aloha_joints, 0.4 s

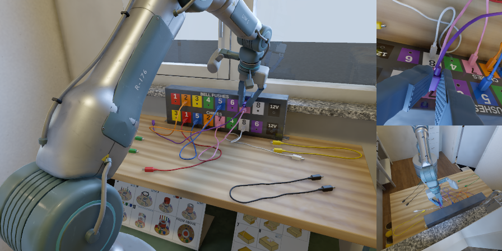R joints -6 38 77 17 48 -19, 736 130 149, 27 24 -93, -29 94 16, 10. Torso joints 67. Base. Camera -60 -317 460, 68 61 -40, 66 -75 -3
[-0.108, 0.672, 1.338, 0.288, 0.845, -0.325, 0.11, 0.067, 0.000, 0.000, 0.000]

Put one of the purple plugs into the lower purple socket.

[-0.050, 0.770, 1.365, 0.330, 0.743, -0.463, 0.00, 0.067, 0.000, 0.000, 0.000]
